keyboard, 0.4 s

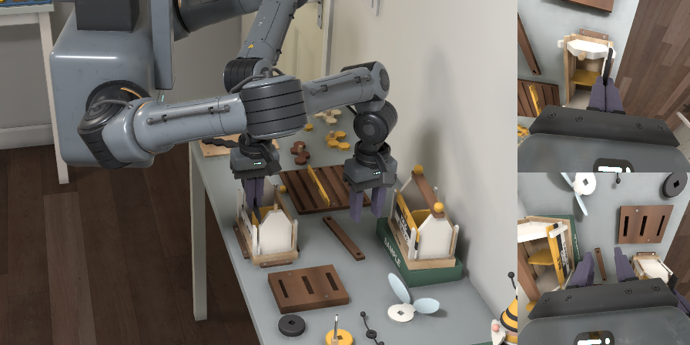R 235 993 1428, 0 100 0, -92 0 -40, 38. L 9 1035 1526, -1 100 0, -97 -1 -25, 6. Base. Camera 1165, 1 53 85, 100 -2 0

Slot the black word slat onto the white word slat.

L> a1 f23 x6
